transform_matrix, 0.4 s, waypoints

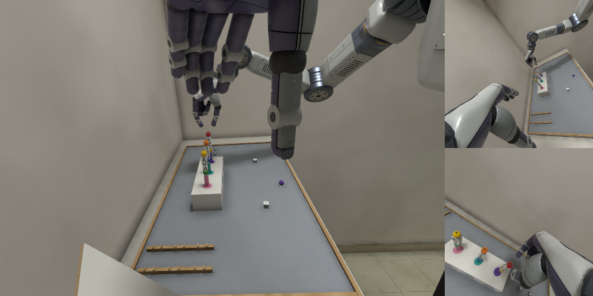R 561 -340 206, 0 8 -100, 100 -2 0, 13, tips 15 27 124, 15 66 125, 6 43 74, -10 41 66, -22 39 59. L 479 151 363, 11 -23 -97, -40 88 -26, 96, tips 15 12 123, 21 -106 124, 4 -106 125, -13 -107 122, -28 -104 102. Base. Camera 493 349 408, 3 -92 -39, -100 -1 -7
right matrix: 0.025 1.000 -0.001 0.561 0.996 -0.024 0.083 -0.340 0.083 -0.003 -0.997 0.206; gripper: 0.013; thumb: 0.015 0.027 0.124; index: 0.015 0.066 0.125; middle: 0.006 0.043 0.074; ring: -0.010 0.041 0.066; little: -0.022 0.039 0.059
left matrix: -0.910 -0.399 0.109 0.479 -0.414 0.880 -0.233 0.151 -0.003 -0.257 -0.966 0.363; gripper: 0.096; thumb: 0.015 0.012 0.123; index: 0.021 -0.106 0.124; middle: 0.004 -0.106 0.125; ring: -0.013 -0.107 0.122; little: -0.028 -0.104 0.102
base: 0.000 0.000 0.000

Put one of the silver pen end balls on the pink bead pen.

right matrix: 0.024 1.000 -0.002 0.561 0.996 -0.024 0.083 -0.340 0.083 -0.004 -0.997 0.215; index: 0.015 0.067 0.126; ring: -0.010 0.040 0.065; little: -0.021 0.039 0.059
